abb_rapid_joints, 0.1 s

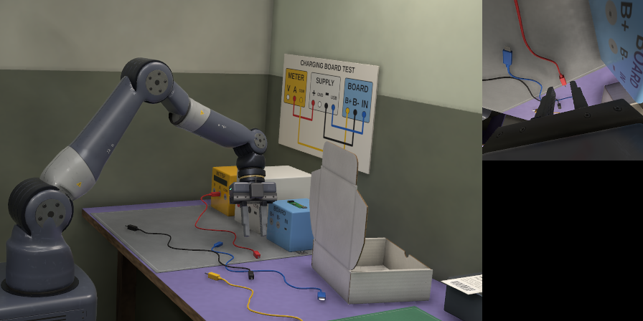R joints -6 47 67 -24 77 118, 575 -32 858, -10 -41 -90, 97 -24 0, 32. Torso joints 394. Base. Camera -301 -1530 1369, 47 86 -19, 88 -47 6
MoveAbsJ [-6.3,46.5,66.8,-24.2,77.1,118.1], vmax, fine, tool0;
g_MoveTo 31.6;
Set_torso [394.4];
Set_base [0.0,0.0,0.0];

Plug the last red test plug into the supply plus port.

MoveAbsJ [-5.9,47.1,67.7,-24.4,75.6,118.4], vmax, fine, tool0;
g_MoveTo 23.6;
Set_base [-0.1,0.0,0.0];
